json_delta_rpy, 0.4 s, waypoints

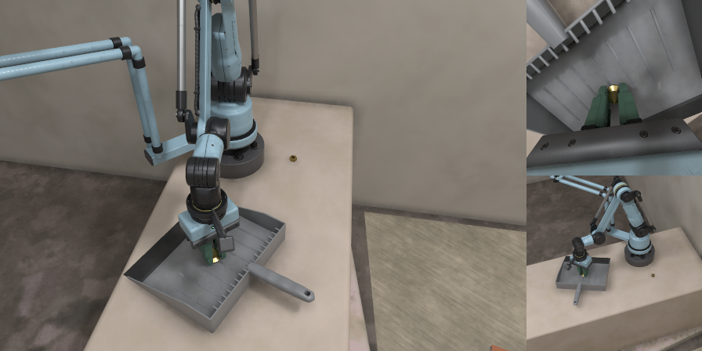R 242 -196 21, 0 0 -100, 0 -100 0, 18. Camera 686 -396 670, -60 43 -68, 58 82 0

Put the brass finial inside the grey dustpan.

{"arm": {"position": {"x": 0.0, "y": -0.1, "z": -0.3}, "grip": 0.53}}
